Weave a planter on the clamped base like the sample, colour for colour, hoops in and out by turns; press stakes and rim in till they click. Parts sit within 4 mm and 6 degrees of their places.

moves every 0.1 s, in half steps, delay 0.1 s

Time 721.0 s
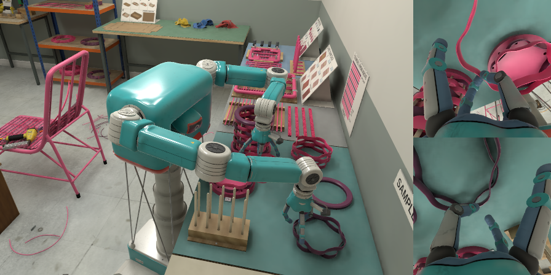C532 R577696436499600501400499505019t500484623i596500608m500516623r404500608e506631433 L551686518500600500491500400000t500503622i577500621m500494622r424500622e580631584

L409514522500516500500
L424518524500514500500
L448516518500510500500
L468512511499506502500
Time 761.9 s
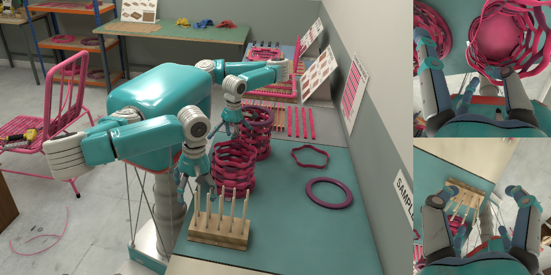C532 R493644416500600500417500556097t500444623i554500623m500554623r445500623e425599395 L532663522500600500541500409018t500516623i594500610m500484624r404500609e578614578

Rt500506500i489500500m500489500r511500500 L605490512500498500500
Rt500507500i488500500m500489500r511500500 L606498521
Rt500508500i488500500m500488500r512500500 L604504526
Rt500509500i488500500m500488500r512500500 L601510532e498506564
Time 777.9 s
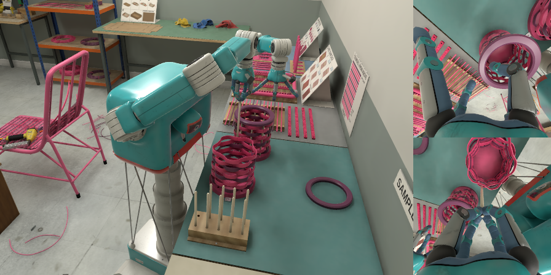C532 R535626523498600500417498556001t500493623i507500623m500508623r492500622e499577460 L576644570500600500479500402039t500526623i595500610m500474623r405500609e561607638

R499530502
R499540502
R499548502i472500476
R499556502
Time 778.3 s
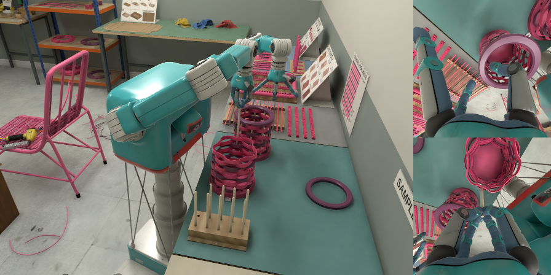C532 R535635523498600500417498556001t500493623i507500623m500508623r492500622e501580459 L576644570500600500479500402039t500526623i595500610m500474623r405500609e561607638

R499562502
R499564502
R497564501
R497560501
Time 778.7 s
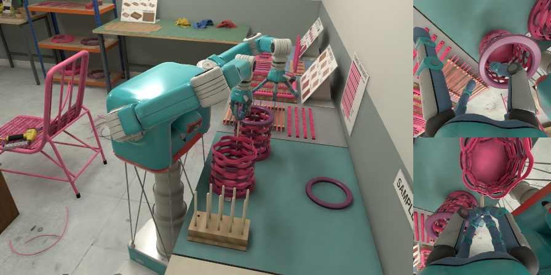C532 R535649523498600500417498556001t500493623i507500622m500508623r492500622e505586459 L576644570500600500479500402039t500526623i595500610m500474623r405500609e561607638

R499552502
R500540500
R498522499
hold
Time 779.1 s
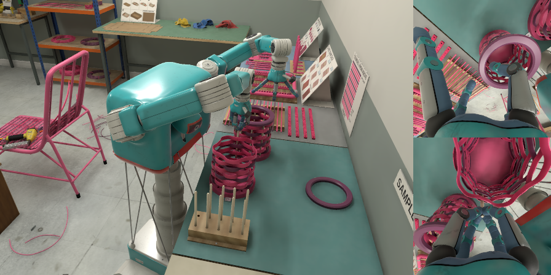C532 R535658523498600500417499556001t500493623i507500622m500508623r492500622e506590459 L577644570500600500479500402039t500526623i595500610m500474623r405500609e561607638

hold
hold
R498504499
R498510499
R498512499
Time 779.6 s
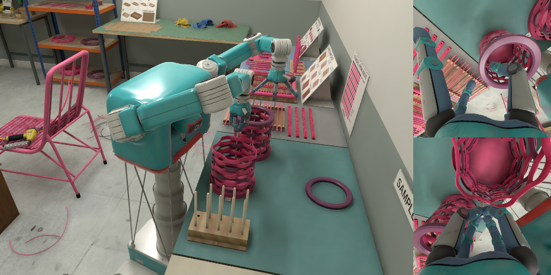C532 R535660523498600500417498556001t500493623i507500622m500508623r492500622e507591458 L576644570500600500479500402039t500526623i595500610m500474623r405500609e561607638

R497512501
R497516501
R499516502
R499508502
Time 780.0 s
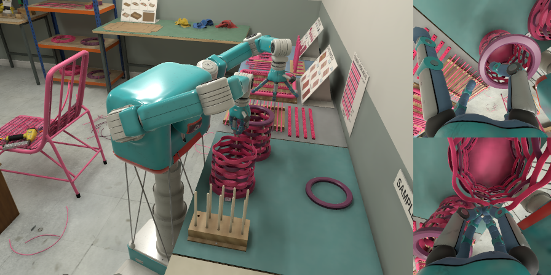C532 R535663523498600500417499556001t500493623i507500622m500508623r492500622e508592459 L576644570500600500479500402039t500526623i595500610m500474623r405500609e561607638

hold
R498498499
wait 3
Rt500511493i484500490m499482489r516500490
Rt500501500i499500500m500499500r501500500
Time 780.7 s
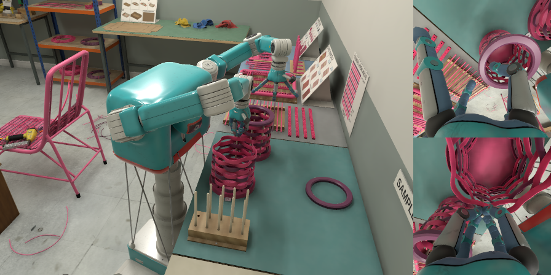C532 R535664523498600500417499556002t500493623i507500623m500508624r492500623e508592459 L576644570500600500479500402039t500526623i595500610m500474623r405500609e561607638

Rt500499500i501500500m500501500r499500500
Rt500498500i502500500m500503500r498500500
Rt500497499i503500499m500503499r497500499
Rt500495499i504500499m500504499r496500499
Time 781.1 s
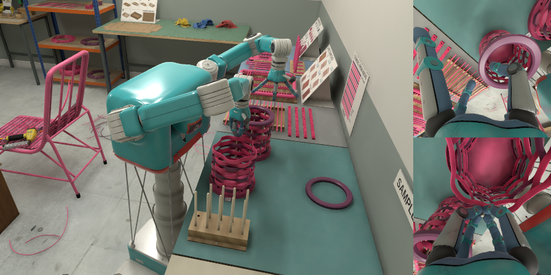C532 R535664523498600500417499556007t500490624i510500623m500511624r490500623e508592459 L576644570500600500479500402039t500526623i595500610m500474623r405500609e561607638

Ri504500500r496500500
Rm500502500r498500501
R497494501t500505500i496500501m500495500r503500501
R498488499499500497500t500505500i496500500m500495500r504500500
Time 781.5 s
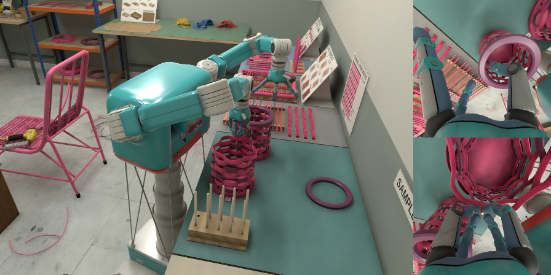C532 R535664523498600500417499556013t500487623i513500623m500513623r487500623e508592459 L576644570500600500479500402039t500526623i595500610m500474623r405500609e561607638

R498486499t500505500i495500500m500494500r506500500
Rt500505500i494500500m500494500r506500500
R499498502t500505500i495500500m500494500r505500500
R499504502t500505500i494500499m500494499r506500499
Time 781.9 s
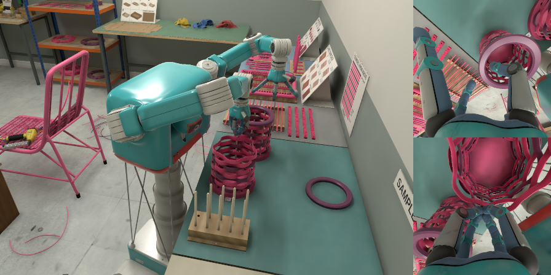C532 R535662523500600500417500556002t500493624i509500624m500508624r491500624e507591459 L576644570500600500479500402039t500526623i595500610m500474623r405500609e561607638

R497510501t500504498i494500497m500494497r507500497
R498512499t500508495i488500493m500488493r513500493
R498516499t500507496i490500494r511500494
R498520499i491500495
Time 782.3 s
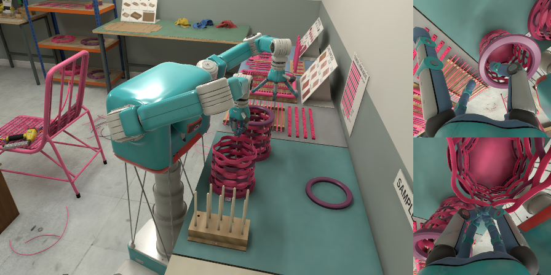C532 R535664523500600500417500556000t500495623i506500623m500506624r494500623e507592459 L576644570500600500479500402039t500526623i595500610m500474623r405500609e561607638

R498520499t500506497i492500496r510500495
Ri490500495
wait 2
R499508497t500503498i495500497m500494497r505500497
R498494495t500499500i499500500m500499500r501500500
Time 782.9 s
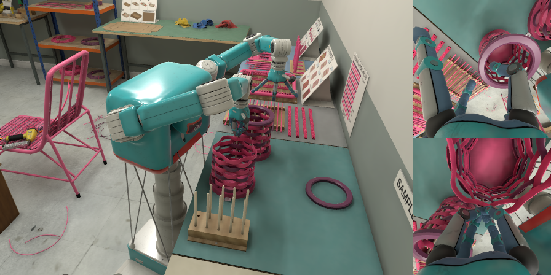C532 R535664523500600500417500556000t500495623i506500623m500506624r494500624e507592459 L576644570500600500479500402039t500526623i595500610m500474623r405500609e561607638

R493476480t500498500i502500500m500502500r498500500
R485460462t500497500i504500500m500503500r497500500
R474458436t500495500i505500500m500505500r496500499
R466468418t500492500i508500500m500508500r492500500
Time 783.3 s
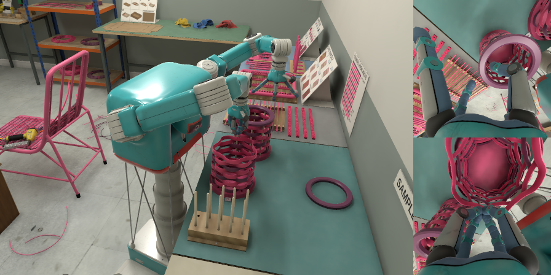C532 R532657515500600500417500556004t500491623i509500623m500509624r491500624e504588450 L576644570500600500479500402039t500526623i595500610m500474623r405500609e561607638

R464478406m500507499r493500499
R463484404r495500500
R462490405
R464492406e439494420
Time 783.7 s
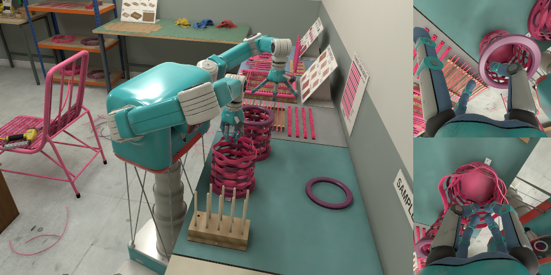C532 R523654492500600500417500556017t500485623i515500623m500515623r485500623e493585430 L576644570500600500479500402039t500526623i595500610m500474623r405500609e561607638

R464494406498500499500
R462494405
R463498404
R462500405
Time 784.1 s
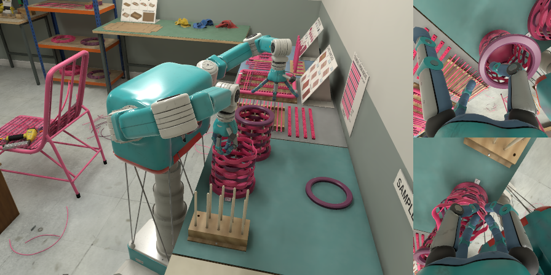C532 R516654473500600500417500556018t500484623i515500623m500516623r485500623e477586414 L576644570500600500479500402039t500526623i595500610m500474623r405500609e561607638

R462502405
R464504406
R467510416
R472514429e431514468
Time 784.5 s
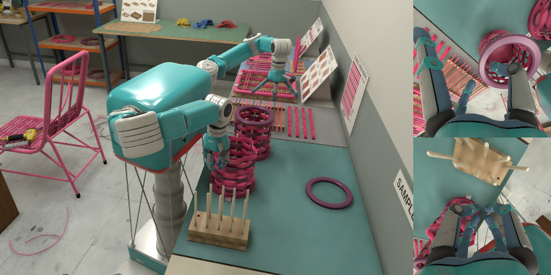C532 R507656451500600500417500556018t500484623i515500623m500516623r485500623e459591401 L576644570500600500479500402039t500526623i595500610m500474623r405500609e561607638

R481514451
R489512474
R496508490
hold
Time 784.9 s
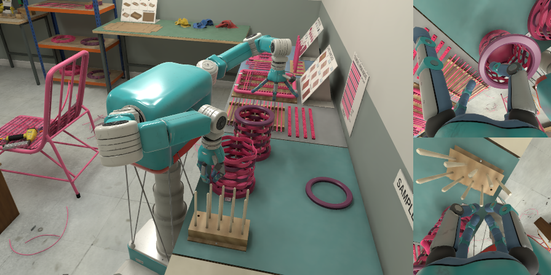C532 R505658446500600500417500556018t500484623i515500623m500516623r485500623e452593398 L576644570500600500479500402039t500526623i595500610m500474623r405500609e561607638

hold
hold
R500506500
R503518499
R502526501
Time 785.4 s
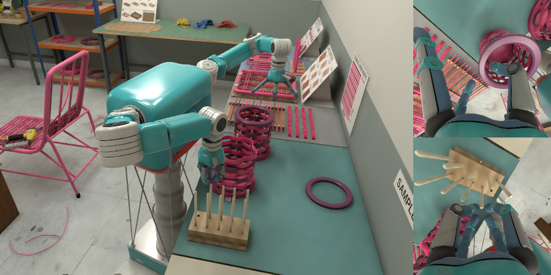C532 R505661446500600500417500556018t500484623i515500623m500516623r485500623e453594398 L576644570500600500479500402039t500526623i595500610m500474623r405500609e561607638

R499528502502500501500t500505500i495500500m500496500r504500500
R499522502t500506500r505500500
R500512500i494500500m500496500r505500500
Rt500506500i494500500m500495500r506500500
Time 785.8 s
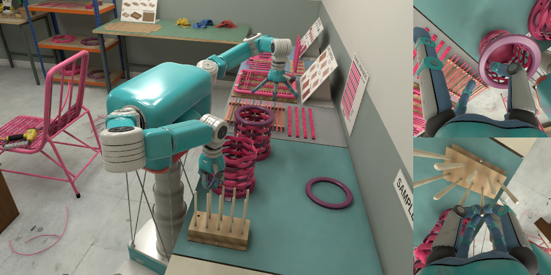C532 R506666446499600501417499556010t500490623i511500624m500513623r488500623e454596398 L576644570500600500479500402039t500526623i595500610m500474623r405500609e561607638

Rt500505500i494500500m500495500r506500500
Rt500506500i494500500m500495500r506500500
Rt500505497i492500496m500494497r508500496
Rt500513491i480500486m500482488r519500487
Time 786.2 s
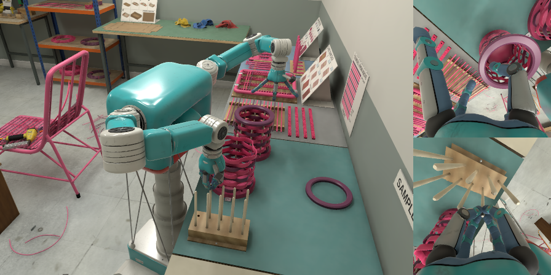C532 R506666446499600501417499556004t500493625i509500625m500511624r491500625e454596398 L576644570500600500479500402039t500526623i595500610m500474623r405500609e561607638

Rt500520485i471500476m500472478r529500476
Rt500521484i469500474m500470476r530500474
Rt500519485i471500475m500470476
Rt500518486r529500476
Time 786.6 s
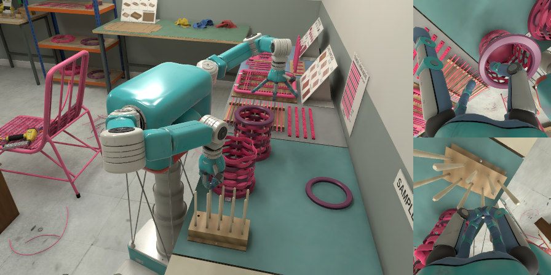C532 R506666446499600501417499556001t500495622i507500623m500510623r493500623e454596398 L576644570500600500479500402039t500526623i595500610m500474623r405500609e561607638

hold
Rt500518487
R497486501
R497470501
R500452500
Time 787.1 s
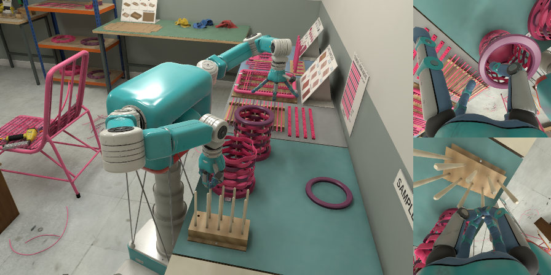C532 R506663446499600501417499556001t500495622i507500623m500510623r493500623e453595398 L576644570500600500479500402039t500526623i595500610m500474623r405500609e561607638

R499436502
R500422504i471501476r529501476
R500414511e491462516
R501408524t500517487i471501476r529501476
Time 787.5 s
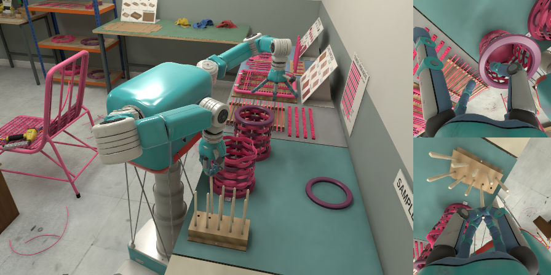C532 R506647447499600501417499556001t500495622i507500623m500510623r493500623e451589400 L576644570500600500479500402039t500526623i595500610m500474623r405500609e561607638

R506406539i471501477r529501476
R510412556i471501476r529501476
R513422570498500499500t500517488i471502476r529502476
R516432579i471502476m500470475r529502476
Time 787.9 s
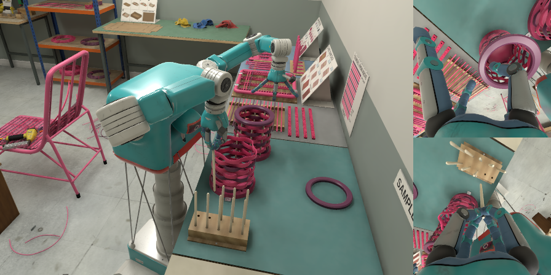C532 R508629458500600500417500556001t500495622i507500623m500510623r493500623e457579407 L576644570500600500479500402039t500526623i595500610m500474623r405500609e561607638

R515440586i471502476r529502476
R518450591i471502476r529502476e550458563
R518458595i471502476r529502476e550460569
R519464598i471502476r529502476e551466572
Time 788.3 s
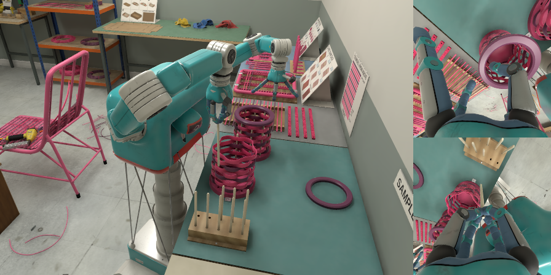C532 R513618477500600500417500556001t500495622i507500623m500510623r493500623e469570421 L576644570500600500479500402039t500526623i595500610m500474623r405500609e561608638

R519470598i471502476r529502476e550470576
R518476600t500517488i472502476r529502476e546474579
R520482602i471502476r529502476e544480584
R520488602i471503476r529502476
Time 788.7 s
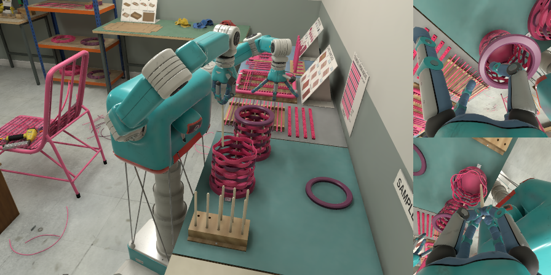C532 R517613499500600499417500556001t500495622i507500623m500510623r493500623e479564439 L576644570500600500479500402039t500526623i595500610m500474623r405500609e561607638

R520496601i471503476r529503476
R518510591i471503476r529503476
R514522574i472503477r529503476
R509526547t500516489i471503477m500469475r529503476
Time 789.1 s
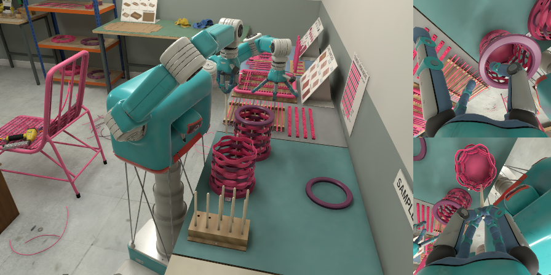C532 R522615519500600499417500556001t500495622i507500623m500510623r493500623e487564456 L576644570500600500479500402039t500526623i595500610m500474623r405500609e561607638

R504522523i471503477r529503476
R500512506i471503477r529503476
Ri472503477r529503476
Ri471503477r529503476
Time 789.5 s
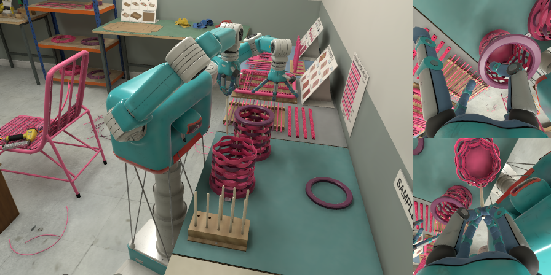C532 R522618522500600500417500556002t500495622i507500623m500510623r493500623e488565458 L576644570500600500479500402039t500526623i595500610m500474623r405500609e561607638

Ri471503477r529503476
R498498499502500501500i471503476r529503476
R503502499502500505500i472503476m500469474r529503476
R504508500503500508500i471504476r529503476
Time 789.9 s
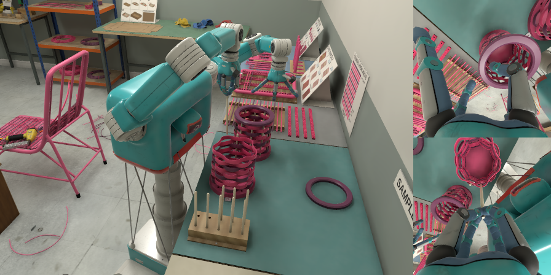C532 R523618522499600501417499556002t500495622i507500623m500510623r493500623e489566458 L576644570500600500479500402039t500526623i595500610m500474623r405500609e561607638

R504514500i471504476r529504476
R500518500501500503500i472504477r529504476
R497522503t500516489i472504477r529504476
R496524505i471504477r529504476
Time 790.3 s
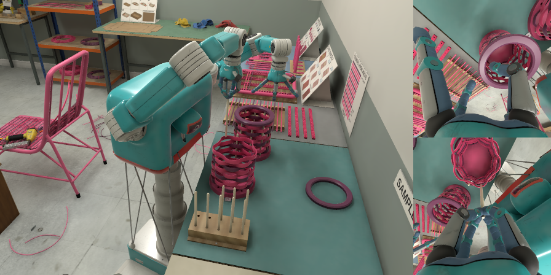C532 R523623522496600502417495556002t500495622i507500623m500510623r493500623e491568457 L576644570500600500479500402039t500526623i595500610m500474623r405500609e561607638

R496524505i471504477r529504476
R497524501t500515490i472504477r529504476
R500530500i471504477r529504476
R500540500i471504477r529504476
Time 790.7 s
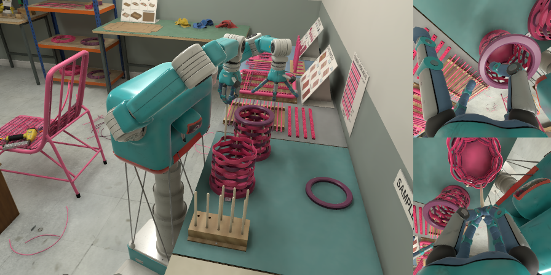C532 R523629522496600502417496556002t500495622i507500623m500510623r493500623e493570457 L576644570500600500479500402039t500526623i595500610m500474623r405500609e561607638

R498550499i472504477r529504476
R498556499i472504477r529504476
R497560501i472504477r529504476
R497564501i471504477r529504476
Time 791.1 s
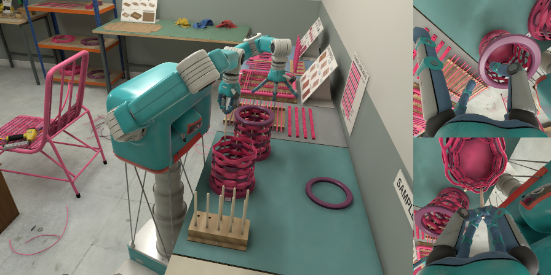C532 R523642522496600502417496556002t500495622i507500623m500510623r493500623e496574456 L576644570500600500479500402039t500526623i595500610m500474623r405500609e561607638

R497564501i472504477r529504476
R498560499i472504477r529504476
R498552499i472504476m500469473r529504475
R498544499i472504476r529504475
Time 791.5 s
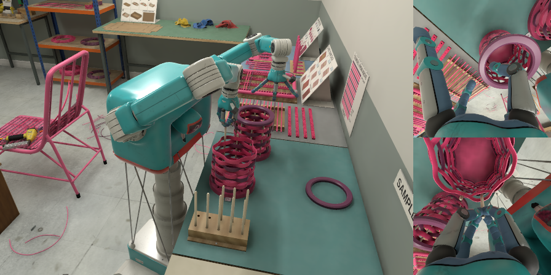C532 R522655522496600502417496556002t500495622i507500623m500510623r493500623e500579457 L576644570500600500479500402039t500526623i595500610m500474623r405500609e561607638

R499534502i472504476r529504475
R499526502i472504477r529504476
R498522499t500515490i472504477r529504476
R498520499i472504477r529504476
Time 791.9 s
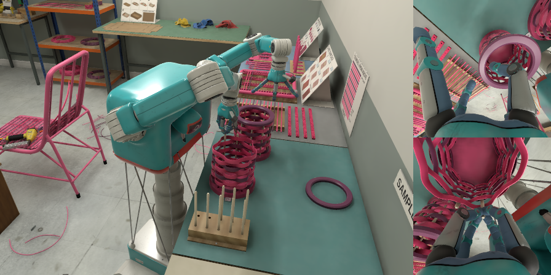C532 R522662522496600502417496556001t500495622i507500622m500510622r493500622e502581458 L576644570500600500479500402039t500526623i595500610m500474623r405500609e561607638

R499512502i472504477r529504476
R498510499500500500500t500514491i472505477r529504476
Ri472505477r529504476
R496510499i472505477r529505476
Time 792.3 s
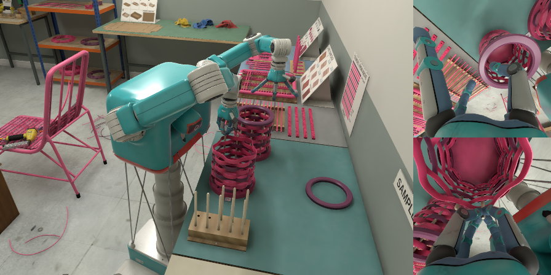C532 R523663522497600502417496556001t500495622i507500622m500510622r493500622e502582458 L576644570500600500479500402039t500526623i595500610m500474623r405500609e561607638

R496508499i472505477r529505476
R496496499i472505477r529505476
R496486499i472505477r529505476
R498486499i472505478r529505476
